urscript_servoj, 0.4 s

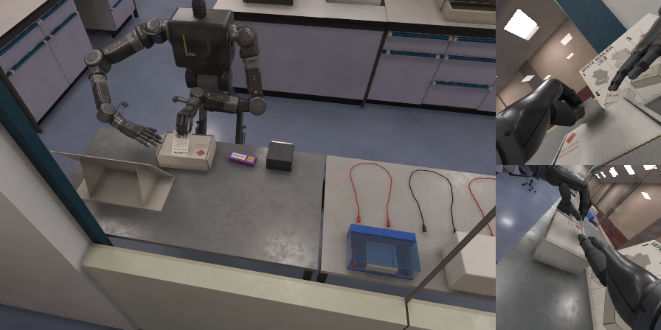R joints 61 57 -80 87 131 -47 -77, 461 -194 85, 6 30 -95, 19 93 31, 29, tips 56 104 74, 27 143 97, 4 154 102, -18 145 97, -40 123 85. L joints 25 15 -72 115 -54 -79 71, 429 -20 149, 77 0 -64, -64 5 -77, 0, tips 15 -43 124, 21 -55 125, 4 -53 124, -12 -51 121, -28 -52 109. Torso joints 384. Base. Camera 1490 495 1236, -64 -12 -76, -17 99 -2
servoj([1.0648, 0.9875, -1.3958, 1.5176, 2.2786, -0.8175, -1.3485]) # right
rq_move(177) # right
set_thumb([0.056, 0.104, 0.074]) # right
set_index([0.027, 0.143, 0.097]) # right
set_middle([0.004, 0.154, 0.102]) # right
set_ring([-0.018, 0.145, 0.097]) # right
set_little([-0.040, 0.123, 0.085]) # right
servoj([0.4282, 0.2644, -1.2590, 2.0102, -0.9501, -1.3773, 1.2336]) # left
rq_move(255) # left
set_thumb([0.015, -0.043, 0.124]) # left
set_index([0.021, -0.055, 0.125]) # left
set_middle([0.004, -0.053, 0.124]) # left
set_ring([-0.012, -0.051, 0.121]) # left
set_little([-0.028, -0.052, 0.109]) # left
set_torso([0.384])
set_base([0.000, 0.000, 0.0000])

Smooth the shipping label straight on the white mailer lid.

servoj([1.0543, 0.9609, -1.3996, 1.5048, 2.2739, -0.8219, -1.3668]) # right
rq_move(176) # right
set_thumb([0.057, 0.104, 0.074]) # right
set_middle([0.004, 0.153, 0.102]) # right
set_little([-0.040, 0.122, 0.086]) # right
servoj([0.3947, 0.2813, -1.3045, 1.9806, -1.0086, -1.3785, 1.3015]) # left
set_thumb([0.016, -0.051, 0.121]) # left
set_index([0.020, -0.050, 0.123]) # left
set_middle([0.005, -0.048, 0.122]) # left
set_ring([-0.013, -0.051, 0.121]) # left
